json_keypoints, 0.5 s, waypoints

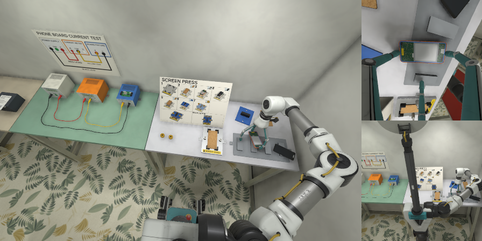R 548 -386 29, -21 6 -98, -93 31 21, 128, tips 0 -74 199, 64 42 200, -53 31 201. Base. Camera 85 -4 996, 49 5 -87, 10 -100 -1
{"arm": {"points": [572.6, -392.7, 145.7, 616.2, -409.3, 12.6, 479.1, -362.9, 44.4], "thumb": [0.0, -74.1, 199.4], "index": [64.0, 41.6, 199.7], "middle": [-52.9, 30.6, 200.6]}, "base": [0.0, 0.0, 0.000]}

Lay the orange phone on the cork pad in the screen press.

{"arm": {"points": [572.9, -392.3, 175.4, 607.9, -406.1, 44.1, 487.5, -365.1, 72.4], "thumb": [0.0, -62.3, 200.4], "index": [54.0, 27.6, 200.7], "middle": [-49.8, 28.8, 200.8]}, "base": [0.0, -0.1, 0.000]}
